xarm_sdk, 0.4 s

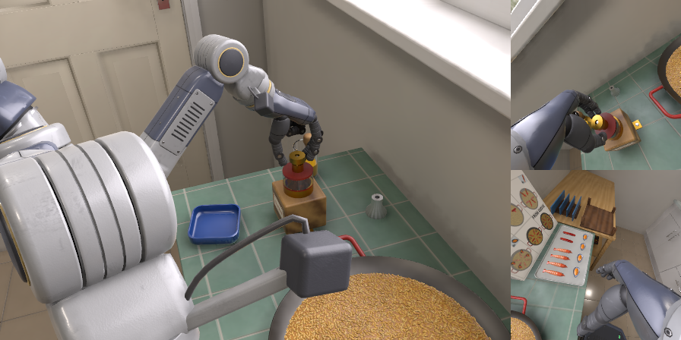R 458 -257 279, 25 18 -95, -2 -98 -19, 96, tips 15 -12 123, 21 106 124, 4 106 125, -13 107 122, -28 104 102. L 534 346 155, -1 1 -100, -94 -34 1, 35, tips 15 -22 124, 23 -72 126, 6 -72 125, -10 -40 65, -21 -40 58. Base. Camera 481 -351 633, -3 81 -58, 100 -3 -8
right.set_servo_cartesian([458.2, -256.9, 279.2, -168.6, -14.3, -3.9])
right.set_gripper_position(850)
right.move_thumb(14.9, -12.0, 123.1)
right.move_index(21.1, 105.6, 124.2)
right.move_middle(3.9, 106.3, 125.3)
right.move_ring(-12.6, 106.7, 121.6)
right.move_little(-28.1, 104.4, 102.2)
left.set_servo_cartesian([533.9, 346.3, 155.3, 179.7, 0.6, -70.4])
left.set_gripper_position(308)
left.move_thumb(15.2, -21.9, 124.4)
left.move_index(23.5, -71.9, 125.7)
left.move_middle(5.7, -71.6, 125.3)
left.move_ring(-10.2, -40.3, 65.5)
left.move_little(-21.3, -39.7, 58.1)
base.move(0.0, 0.0, 0.0)

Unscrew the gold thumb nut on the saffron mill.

right.set_servo_cartesian([458.3, -256.6, 279.2, -168.6, -14.3, -3.9])
left.set_servo_cartesian([534.6, 347.7, 154.3, 179.7, -0.2, -119.7])
left.set_gripper_position(306)
left.move_thumb(15.6, -22.2, 124.4)
left.move_index(23.4, -71.9, 125.7)
left.move_middle(5.7, -72.1, 125.3)
left.move_ring(-10.3, -40.4, 66.1)
left.move_little(-21.4, -39.4, 59.4)
base.move(-0.1, 0.0, 0.0)
